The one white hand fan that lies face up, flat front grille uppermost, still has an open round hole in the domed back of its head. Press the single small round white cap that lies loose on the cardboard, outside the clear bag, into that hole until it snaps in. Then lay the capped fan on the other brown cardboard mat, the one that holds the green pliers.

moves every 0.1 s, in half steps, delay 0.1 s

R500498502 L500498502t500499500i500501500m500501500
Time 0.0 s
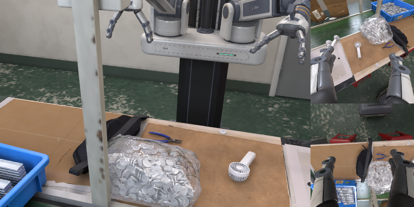C529 R478580517500600499597500476126t500425646i512574647m488574647e486530539 L594580477447556436427509568126t500575645i512426647m488426647e620554539

R500502498498506498500 L494508493t500491500i500509500m500509500
R501508494493514497500 L487526478500498500500t500488500i500512500m500512500
R499516488488522494500 L477544462502496502500t500489500i500511500m500511500
R501522485486530493500 L472558449502494502500t500492500i500511500m500511500
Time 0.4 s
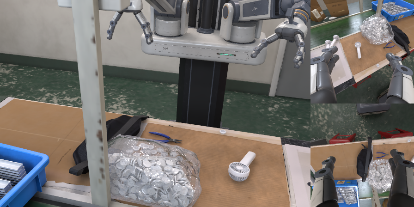C529 R478582515501600495595497467126t500425646i512574647m488574647e485532540 L592585473448556436427508567109t500564646i512438647m488438647e618557535

R500522484484534491500 L469566441504492501500t500493500i500511500m500511500
R502522483484536491500 L466570440504492501500t500494500i500511500m500511500
R502520483485536489500 L466570440502492502500t500494500i500504500m500504500
R502518483485536487500 L467570442502492502500t500494500i500504500m500504500
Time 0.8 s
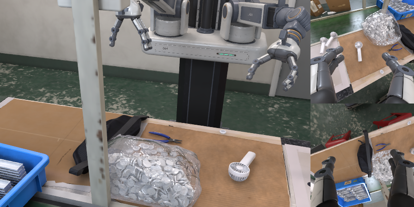C529 R479587511505599484583487446126t500425646i512574647m488574647e484537543 L585600460450557435423506564089t500556646i512449647m488449647e612568524

R500516484485536487500 L467568442502492502500t500499500i500501500m500501500
R501514485487534487500 L467568442502494502500t500497500i500507500m500507500
R501514485486534485500 L466570440502494502500t500499500i500502500m500502500
R503512487486534485500 L466570440504492501500t500498500
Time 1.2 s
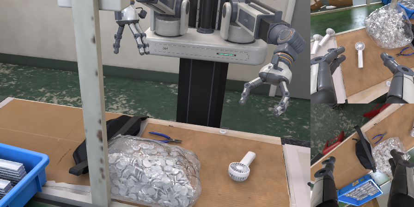C529 R479590507509596473565473429126t500425646i512574647m488574647e482542546 L578614447452558434420503560082t500552646i512453647m488453647e605579513

R501510487486534485500 L467568442504492501500t500488500i500507500m500507500
R501508487488534482500 L469568441502492502500t500497500i500499500m500499500
R501508487488534482500 L470562447502494502500
R502508489488534482500 L476550456502496502500
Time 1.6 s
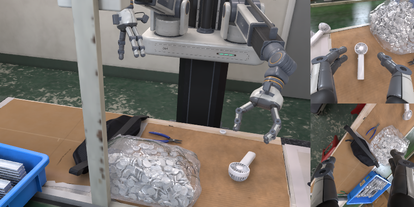C529 R479593503512592462543460419126t500425646i512574647m488574647e481546549 L571629435455559433417501556076t500547646i512454647m488454647e598590501

R500506490487534480500 L484532473502496502500
R500504490489532480500 L491516486
R498502490489532480500
R500502492489532478500 L500500500
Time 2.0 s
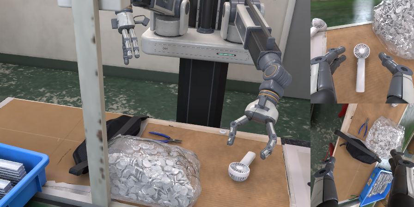C529 R479594501514586452517450415126t500425646i512574647m488574647e480550552 L569634431456560433416500555079t500549646i512452647m488452647e596594497

R498502492489530480500
R499500494492524483500
R499498496495514489500 L500496500
hold
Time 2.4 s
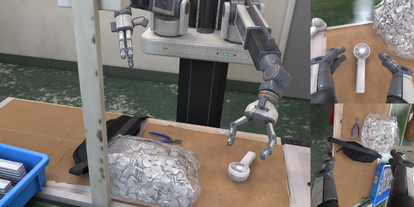C529 R479595499516582444496444417126t500425646i512574647m488574647e480553555 L569634431456560433416500555079t500549646i512452647m488452647e596594497

hold
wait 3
R501496504500502500500 L501494504
hold
hold
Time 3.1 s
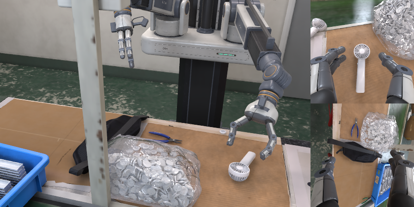C529 R479595499515581444494444417126t500425646i512574647m488574647e480553555 L569634431456560433416500555079t500549646i512452647m488452647e596594497

R500496502
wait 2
R504498499499502496500 L497506497t500496500i500504500m500504500
R511498495502508489500 L493518489
R518500490504516481500 L487534480i500504500m500504500
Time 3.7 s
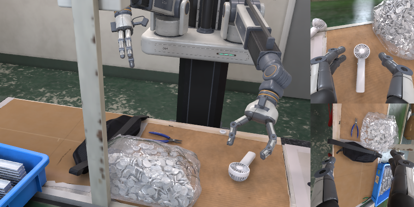C529 R479595499516581444492444417126t500425646i512574647m488574647e480553555 L568635430456560433416500555076t500547646i512454647m488454647e595596496

R524500487505522474500 L482544473t500498500i500503500m500503500
R528498486504524472500 L482546473t500500499
R528498486506524472500 L485538479t500493499i500507499m500507499
R526498488506520474500 L491528488t500498500i500502500m500502500
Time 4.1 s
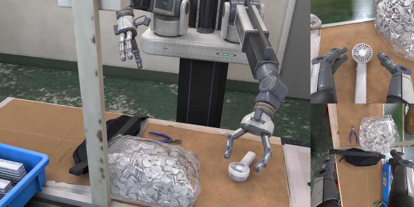C529 R484595496522580444471450418126t500425646i512574647m488574647e481553552 L565644425456560433417500555070t500544646i512457647m488457647e592603490

R520498489505518476500 L494520491t500500501i500499500m500499500
R513498495503512485500 L497510495t500502500
R506498499
hold
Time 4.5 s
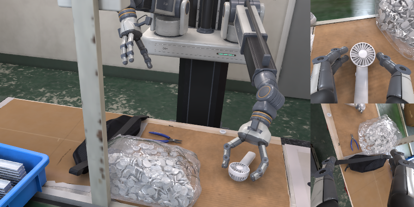C529 R488595493526578444455458421126t500425646i512574647m488574647e482554550 L564648423456560433416500555068t500543646i512458647m488458647e592606488

Lt500499500i500501500m500501500
Lt500491500i500509500m500509500
Lt500488500i500512500m500512500
Lt500488500i500512500m500512500
Lt500498500i500501500m500501500
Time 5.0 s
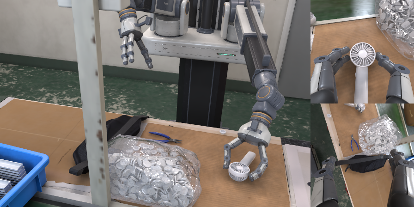C529 R488595493526578444456458421126t500425646i512574647m488574647e482554550 L564648423456560433416500555053t500535646i512465647m488466647e592606489

Lt500489497i500508498m500506498
Lt500480494i500515496m500513496
Lt500476493i500519496m500517496
Li500518496
Lt500476493i500521495m500519496
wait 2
R508496498502506491500t500505500i500495500m500495500 L501478504505498503500
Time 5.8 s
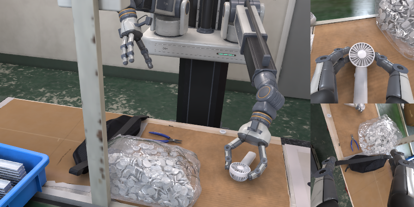C529 R488595493526578444456458421126t500425646i512574647m488574647e482554550 L564648423456560433416500555050t500534645i512466646m488467646e592606488

R515498495505512485500t500512500i500488500m500488500 L502460508510494508500
R523498491507518476500t500511500i500489500m500489500 L502442510516492515500
R526498488508522472500t500510499i500490499m500490499 L502436510520490518500
R528498486510524469500t500507500i500489500m500489500 L501442512522488518500
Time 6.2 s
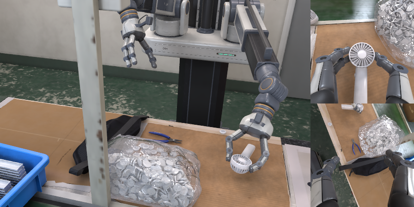C529 R492595491532576444441469425106t500438646i512561647m488561647e482555548 L564638424454562437414487550050t500534645i512466646m488467646e593597488

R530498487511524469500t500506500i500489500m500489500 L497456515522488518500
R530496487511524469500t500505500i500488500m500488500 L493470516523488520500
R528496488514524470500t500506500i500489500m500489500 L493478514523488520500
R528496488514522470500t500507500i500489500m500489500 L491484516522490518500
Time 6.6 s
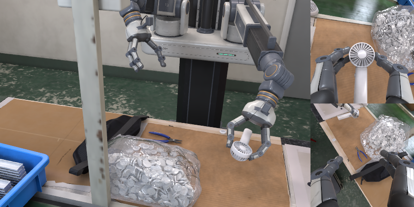C529 R498595488538574444424490435084t500445646i512547647m488547647e484556545 L563632427451566443413468538050t500534645i512466646m488467646e594590487

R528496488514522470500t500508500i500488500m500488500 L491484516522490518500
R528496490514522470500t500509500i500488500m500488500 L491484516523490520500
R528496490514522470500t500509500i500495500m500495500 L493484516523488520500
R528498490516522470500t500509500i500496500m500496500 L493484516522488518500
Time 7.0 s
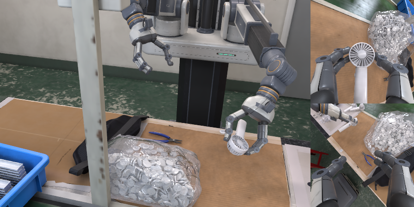C529 R504595485545570445416513448062t500455646i512534647m488534647e485557542 L561630430446568450416452525043t500530644i512469646m488471646e594587486

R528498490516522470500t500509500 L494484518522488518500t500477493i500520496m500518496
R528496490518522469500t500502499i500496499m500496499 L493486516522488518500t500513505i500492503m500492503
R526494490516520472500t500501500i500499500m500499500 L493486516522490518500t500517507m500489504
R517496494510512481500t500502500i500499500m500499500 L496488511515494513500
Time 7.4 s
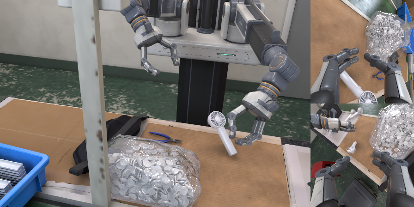C529 R510594483551567446414537464053t500461645i512532646m488532646e487559539 L560627434442568456421439509027t500522644i512478645m488478645e595585486

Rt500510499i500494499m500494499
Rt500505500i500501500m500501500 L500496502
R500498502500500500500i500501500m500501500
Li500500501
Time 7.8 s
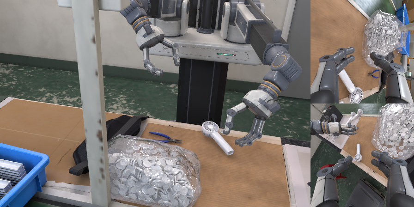C529 R511594482552566446415540467046t500467645i512531646m488531646e487559539 L559627434440568457423437507036t500527646i512474646m488474646e596584485

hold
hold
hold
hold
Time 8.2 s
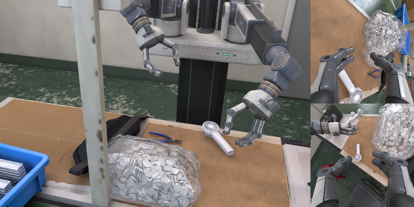C529 R511594482552566446415540467047t500467646i512531646m488531646e487559539 L559627434440568458423437507036t500527646i512474647m488474646e596584485

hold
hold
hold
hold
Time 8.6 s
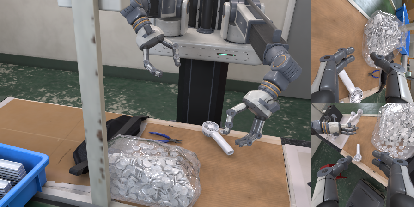C529 R511594482552566446415540467047t500467646i512531646m488531646e487559539 L559627434440568458423437507036t500527646i512474647m488474646e596584485

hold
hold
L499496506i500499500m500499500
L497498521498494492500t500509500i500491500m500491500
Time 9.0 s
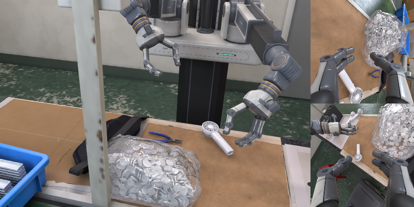C529 R511594482552566446415540467047t500467646i512531646m488531646e487559539 L559627434440568458423437507036t500527646i512474647m488474646e596584486

L490500539498490484500t500517500i500483500m500483500
L482504559499484478500t500518500i500483500m500482500
L479506572498482472500m500488500
L477506581497480470500
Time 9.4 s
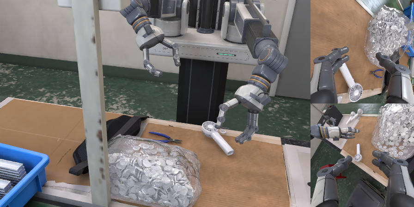C529 R511594482552566446415540467047t500467646i512531646m488531646e487559539 L557628445455575451414449500071t500545646i512457647m488457647e587582499

L479506580499480469500
L479506579499480469500
R500496502 L478506577497480468500
L478506577497480468500
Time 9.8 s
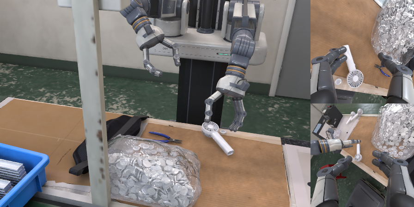C529 R511594482552566446415540467047t500467646i512531646m488531646e487559539 L553630460480581445406468488075t500547646i512455647m488455647e572580518

L479508579499480467500
L481508578499480467500
L480508574497480470500
L483506563498482474500
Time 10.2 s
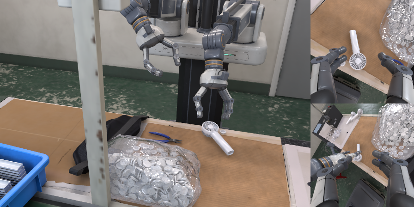C529 R511594482552566446415540467047t500467646i512531646m488531646e487559539 L549632476505582443404488475075t500547646i512455647m488455647e557581534

L487504550500486480500
L491502533499490488500
L496500517499494494500
L499498506
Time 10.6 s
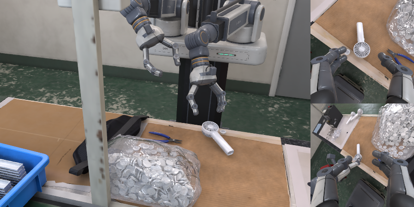C529 R511594482552566446415540467047t500467646i512531646m488531646e487559539 L548633483518580443406498467075t500547646i512455647m488455647e550583540

L500498502502500498500
L500498502
hold
hold
